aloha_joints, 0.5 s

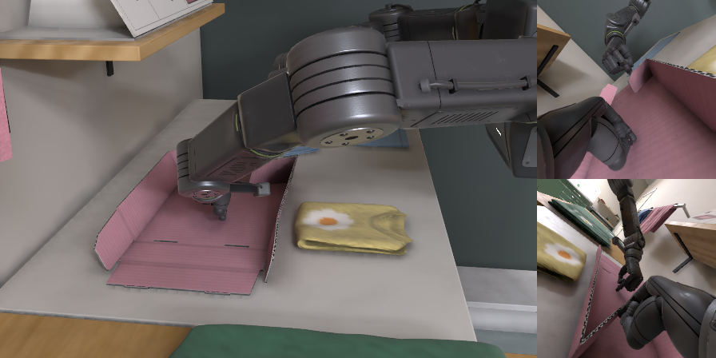R joints 78 58 -91 114 99 -29 -23, 480 -89 61, 12 30 -95, 36 88 33, 0, tips 18 37 68, 14 41 105, 5 36 62, -8 34 56, -19 32 50. L joints 98 34 -126 90 -5 25 87, 531 38 13, 6 -33 -94, -16 93 -33, 0, tips 18 -37 67, 16 -34 102, 5 -36 62, -8 -34 56, -19 -32 51. Torso joints 616. Base. Camera 326 925 429, 13 -92 -37, -99 -14 -1
[1.710, 0.600, -2.204, 1.564, -0.086, 0.430, 1.517, 0.00, 0.018, -0.037, 0.067, 0.016, -0.034, 0.102, 0.005, -0.036, 0.062, -0.008, -0.034, 0.056, -0.019, -0.032, 0.051, 1.364, 1.016, -1.580, 1.994, 1.729, -0.504, -0.407, 0.00, 0.018, 0.037, 0.068, 0.014, 0.041, 0.105, 0.005, 0.036, 0.062, -0.008, 0.034, 0.056, -0.019, 0.032, 0.050, 0.616, 0.000, 0.000, 0.000]

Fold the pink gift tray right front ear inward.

[1.694, 0.596, -2.202, 1.548, -0.089, 0.432, 1.508, 0.00, 0.018, -0.037, 0.067, 0.017, -0.030, 0.100, 0.005, -0.037, 0.063, -0.008, -0.034, 0.056, -0.019, -0.032, 0.051, 1.342, 1.042, -1.533, 1.948, 1.844, -0.549, -0.537, 0.00, 0.017, 0.037, 0.068, 0.014, 0.040, 0.105, 0.005, 0.036, 0.063, -0.008, 0.034, 0.056, -0.019, 0.032, 0.050, 0.616, 0.000, 0.000, 0.000]
